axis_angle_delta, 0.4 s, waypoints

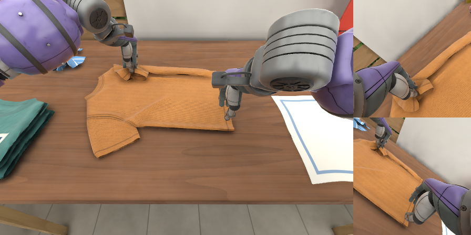R 494 -122 58, 0 0 -100, 100 -1 0, 30, tips 15 24 124, 21 69 126, 4 69 125, -13 70 122. L 698 145 45, 0 0 -100, -98 21 0, 0, tips 14 -38 125, 22 -50 125, 4 -49 125, -13 -47 121. Base. Head 0 49. Camera 210 0 348, 66 0 -75, 0 -100 0

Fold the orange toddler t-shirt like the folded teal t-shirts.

right position: 0.0 0.0 0.0; thumb: 0.0 0.0 0.0; index: 0.0 0.0 0.0; middle: 0.0 0.0 0.0; ring: 0.0 -0.1 0.0
left position: -1.6 0.2 -0.1; rotation: -0.01 -0.03 1.00 1.9; thumb: 0.2 -1.8 -0.6; index: -0.2 1.0 -0.4; middle: 0.0 0.3 -0.2; ring: 0.0 0.0 0.0
base: 0.0 0.0 0.0
